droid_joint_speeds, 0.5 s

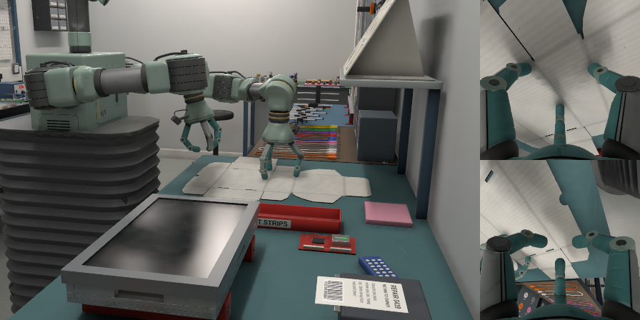R joints 97 4 -91 116 -134 112 136, 385 56 70, 25 -1 -97, -48 87 -13, 42, tips 0 -30 133, 25 14 132, -25 15 133. L joints 84 11 -81 63 -138 116 13, 597 59 17, -1 0 -100, 100 1 -1, 98, tips 0 56 147, 50 -28 146, -49 -28 146. Torso joints 266. Base. Camera 755 -1368 404, -18 95 -24, 98 19 1

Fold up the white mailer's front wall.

[-0.19, 0.01, -0.17, 0.03, -0.20, -0.09, 0.12, 0.70, 0.000, 0.000, 0.000, 0.000, 0.000, 0.000, 0.000, 0.000, 0.000, 0.00, 0.00, 0.00, 0.00, 0.00, 0.00, 0.00, 0.30, 0.000, 0.003, 0.002, 0.000, 0.000, 0.000, 0.000, 0.000, 0.000, 0.000, 0.000, 0.000, 0.000]
